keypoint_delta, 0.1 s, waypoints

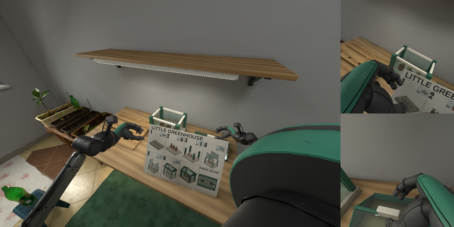R 320 567 546, -67 68 29, 40 0 92, 44, tips 15 17 124, 24 76 126, 7 77 125, -10 40 66, -21 39 60. L -139 392 378, 72 64 28, 36 0 -93, 30, tips 15 -24 124, 24 -69 125, 6 -69 125, -10 -40 66, -22 -39 60. Base. Head -31 36. Camera 696, 0 58 81, 100 0 0

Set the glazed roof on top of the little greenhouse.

R490517505504501511497501493t500505500i500495500m500495500r500500499l500501499 L500500500498499504502499495t500500500i500500500m500500500r500500500l501500500 B500500500 E500500
